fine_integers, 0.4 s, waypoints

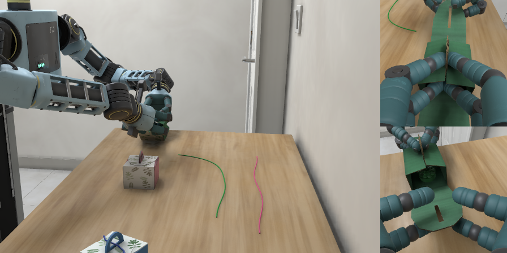R 446 -85 914, 20 85 -50, 97 -23 0, 16, tips 18 -16 109, 19 16 109, -19 16 109, -19 -16 109. L 434 34 902, 11 -92 -37, -99 -11 0, 0, tips 18 10 132, 19 -3 130, -19 -6 130, -19 5 130. Base. Camera 679 -1194 1237, -11 96 -27, 99 12 1
44583,-8503,91354,-17862,-14216,-10373,1581,1850,-1607,10927,1857,1594,10867,-1857,1599,10898,-1857,-1609,10894,43422,3378,90227,15809,-14095,10734,0,1840,972,13163,1857,-318,13006,-1857,-602,13005,-1857,525,13026,0,0,0

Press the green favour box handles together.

43916,-2362,95555,-16268,-15495,-9389,1572,1849,-1533,10841,1857,1682,10793,-1857,1625,10912,-1857,-1628,10804,43416,3209,89325,16280,-14490,10305,0,1838,162,12856,1957,1149,12251,-1857,447,12491,-1857,-536,12499,23,46,0
